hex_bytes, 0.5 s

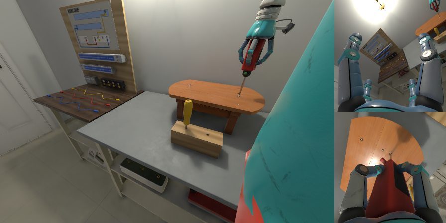R 335 61 485, 0 100 0, -73 0 -68, 35, tips 0 -24 123, 24 0 122, 0 25 122, -25 0 122. L -511 -212 -104, 36 7 93, 93 -5 -36, 126, tips 0 73 123, 73 0 123, 0 -73 123, -73 0 123. Base. Head -49 31. Camera 366, 0 52 85, 100 0 0

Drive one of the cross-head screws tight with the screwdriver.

800800825800800800D66800800800800800800800800800800800800800800800800800800000800800800800800800800800800800800800800800800800800
